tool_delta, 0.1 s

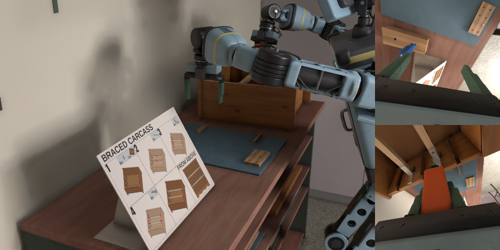R 308 452 1951, -26 91 -32, 78 0 -63, 42. L 46 477 1485, -1 100 -1, 92 1 -40, 110. Base. Camera 750, -1 36 93, 100 2 0

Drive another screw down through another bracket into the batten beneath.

R504499511500501501490 L501499500 B500500500
